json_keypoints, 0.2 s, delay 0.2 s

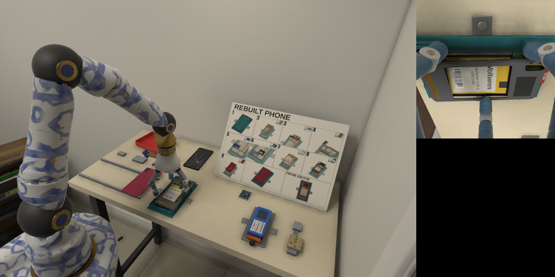R 391 -165 858, 1 -2 -100, 78 -63 2, 94, tips 0 -55 147, 48 28 147, -47 28 147. Base. Camera -260 -488 1479, 83 24 -51, 28 -96 2
{"arm": {"points": [389.9, -162.6, 978.2, 346.7, -128.8, 857.3, 435.0, -200.5, 859.2], "thumb": [0.0, -55.2, 147.0], "index": [47.5, 27.5, 146.8], "middle": [-47.0, 27.5, 147.0]}, "base": [0.0, 0.0, 0.000]}

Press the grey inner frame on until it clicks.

{"arm": {"points": [389.9, -162.6, 983.0, 345.7, -127.9, 862.0, 436.1, -201.4, 864.0], "thumb": [0.0, -56.2, 147.0], "index": [48.9, 28.5, 146.6], "middle": [-48.4, 28.5, 146.9]}, "base": [0.0, 0.1, 0.000]}
